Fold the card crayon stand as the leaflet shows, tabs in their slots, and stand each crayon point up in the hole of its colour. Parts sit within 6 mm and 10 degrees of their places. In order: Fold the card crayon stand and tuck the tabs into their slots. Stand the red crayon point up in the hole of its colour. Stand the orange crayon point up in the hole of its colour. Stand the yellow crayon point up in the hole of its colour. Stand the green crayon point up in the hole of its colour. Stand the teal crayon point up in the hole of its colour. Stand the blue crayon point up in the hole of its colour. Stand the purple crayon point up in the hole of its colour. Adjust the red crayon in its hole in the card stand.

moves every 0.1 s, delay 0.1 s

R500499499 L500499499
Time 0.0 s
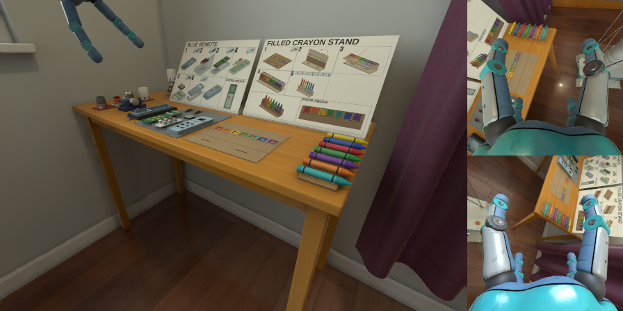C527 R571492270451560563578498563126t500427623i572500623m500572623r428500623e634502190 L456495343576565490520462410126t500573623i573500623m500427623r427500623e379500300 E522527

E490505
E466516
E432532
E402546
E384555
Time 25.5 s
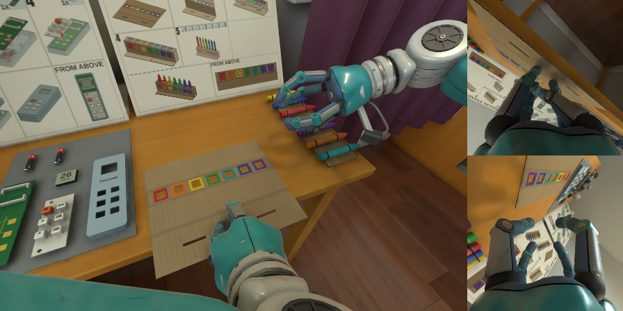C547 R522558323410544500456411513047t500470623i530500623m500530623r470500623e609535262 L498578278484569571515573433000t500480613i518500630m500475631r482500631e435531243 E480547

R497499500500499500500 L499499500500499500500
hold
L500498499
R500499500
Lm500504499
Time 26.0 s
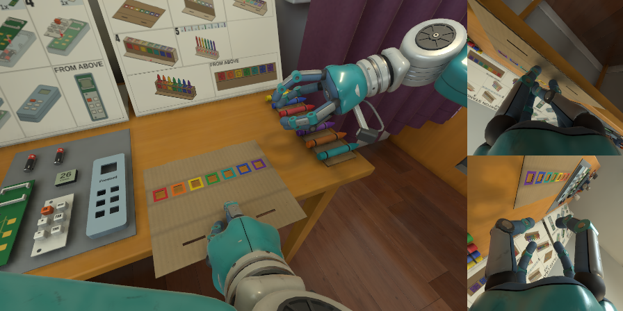C547 R521558324410544498456411512047t500470623i530500623m500530623r470500623e608535263 L498578279483569571516573433000t500480613i518500630m500476631r482500631e435532243 E480547

hold
hold
Le500504495 B500500500
Le499513484
L501498499e500519474
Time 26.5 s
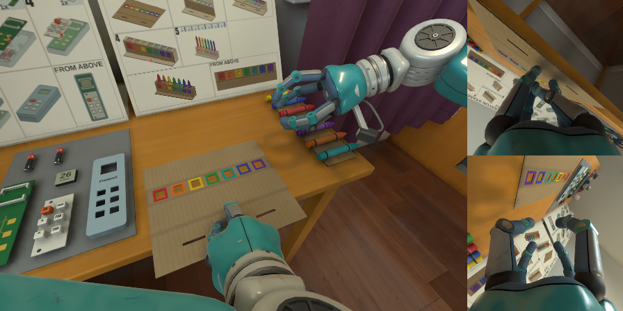C547 R521558324410544498456411513047t500470623i530500623m500530623r470500623e608535263 L498578278483569570516572433000t500480613i518500630m500476630r482500631e435532242 E480547

Le501521469
L501499500e503520468
Le506518467
L501498500e508516466
Le510514466
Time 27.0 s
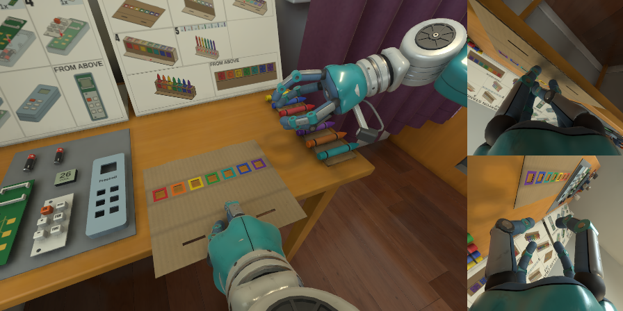C547 R521558324410544498456411513047t500470623i530500623m500530623r470500623e608535263 L498578279483569570516572433000t500480613i518500630m500476630r482500631e436543226 E480547

L501498500501500499500e512512465
Le514509465
L500499499e513506473
R500500499 L500501497e506503486
R499501500 L501503496501500501500
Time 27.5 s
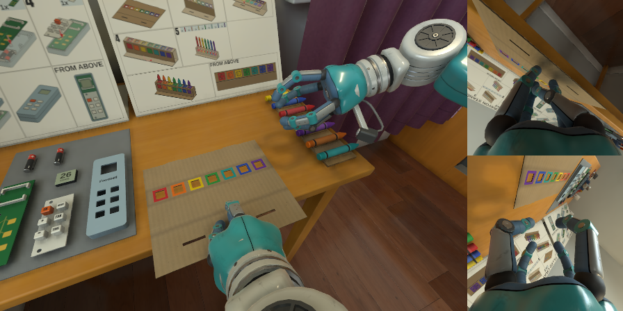C547 R521558324410544499456411512047t500470623i530500623m500530623r470500623e608535263 L498578279483569571516572433000t500480613i518500630m500476630r482500631e443549208 E480547

R499501500 L502504496500500502500
R499501499 L502504497499499503500
R499501499 L502505498499499504500r501500500
R499501500 L501505499499499503500
R499501500 L501503499500499502500
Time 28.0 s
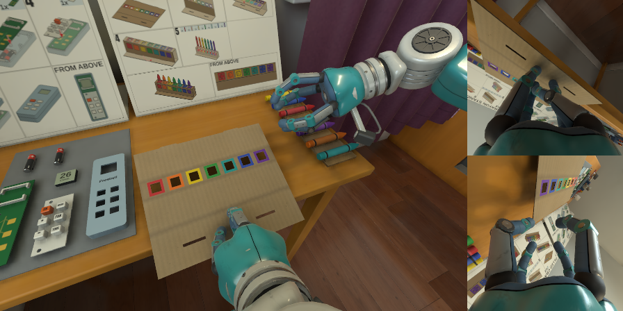C547 R521559324410544498456411513047t500470623i530500623m500530623r470500623e608535263 L498580277479568570514573433000t500480613i517500630m500476630r482500631e445549207 E480547

R499501500 L500501499500499502500
R500501499
L500499500
R500499500
hold
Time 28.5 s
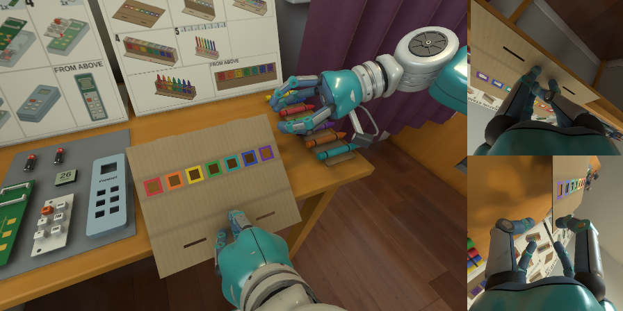C547 R520561324410544499456411512047t500470623i530500623m500530623r470500623e607535263 L498581277477568569512573433000t500480613i517500630m500476630r483500631e446548207 E480547

Lr499500500
hold
R497499498501499500500
R493500495502499501500
R488501491503500501500
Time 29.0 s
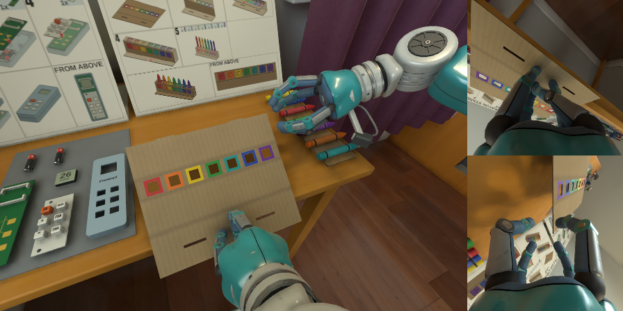C547 R520561324410545498456411512047t500470623i530500623m500530623r470500623e607536263 L498581277477568569512573433000t500480613i517500630m500476630r482500631e446548207 E480547

R483502488504500501500
R480501488503500501500
R481499490
R485497492501500500500 L500499501
R491495494 L499498503
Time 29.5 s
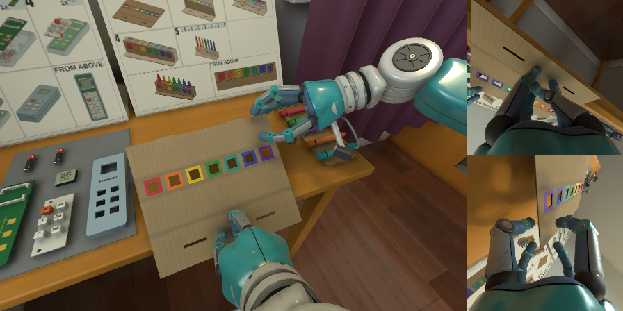C547 R511562318410543500457410507047t500470623i530500623m500530623r470500623e603539261 L498581277477568569512573433000t500480613i517500630m500476630r482500630e446548207 E480547

R496495496 L498496506
R499496499 L496494509501500500500
R499498503501499501500 L494495512504501499500
R498501507503499501500 L492498516507502497500
R496503512502498501500 L490502520509502497500
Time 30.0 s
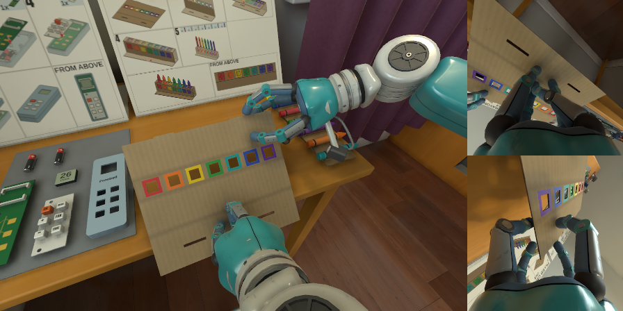C547 R508560317410543500457410506047t500470623i530500623m500530623r470500623e602539261 L497579280478567571513574434000t500480613i517500630m500476630r484500630e445548209 E480547

R494503516500497499500 L489505523508501498500
R492501519499495498500t500501500 L488507524506501500500
R492500518499494497500 L488506523505501501500i501500500r493500502e491497513
R493499518499494497500t500502500 L489505523505500501500i501500501r489500503e492496514
R493500519498494496500 L488507525505500502500i501500500
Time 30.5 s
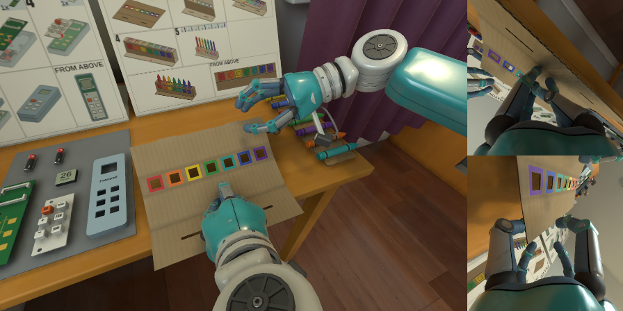C547 R505561324410544495456410502049t500468623i530500623m500530623r470500623e597538271 L494579288481558579514582444000t500480613i517500630m500476630r491500628e440548212 E480547

R493501518498495496500t500503499 L488509523504500502500i502500501r487500504
R494500515499496497500t500503499 L489508518503500501500r488500503
R497499509499497498500t500503499 L493505511502500501500i503500501r488500502
R499499504t500500501 L495507505i503500501r488500502
Rt500499500
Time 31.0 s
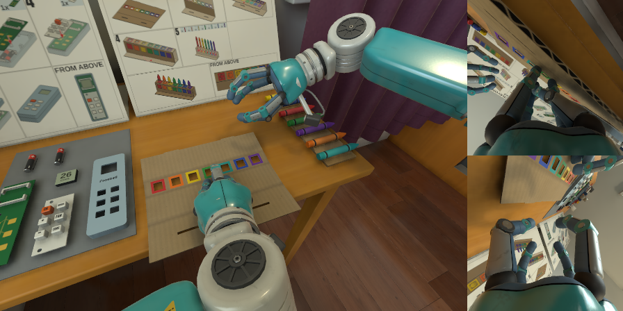C547 R502562333414548485451413500046t500471623i530500623m500530623r470500623e590534282 L490580299481550585511587452000t500480613i517500631m500476630r484500631e438546217 E480547

R499500500 Li502500500
Rt500499500 L497507500r495500500
Li502500500r494500500
Li502500500r495500500
R500499500500499500500 Lr490500501e497499504
